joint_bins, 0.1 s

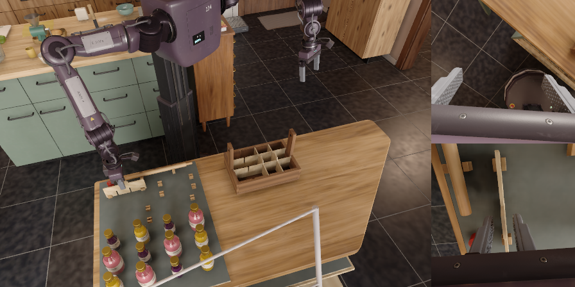R joints 66 112 -126 105 -31 -4 -157, 124 -542 75, 0 0 -100, 82 -58 0, 26. L joints 115 65 -123 111 -70 0 -47, 473 312 283, 17 0 -99, -3 -100 0, 110. Torso joints 892. Base. Camera 947 -859 1070, -48 52 -71, 77 64 -5

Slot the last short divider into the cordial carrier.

128 128 128 128 128 128 128 61 128 128 128 128 128 128 128 255 128 128 128 128
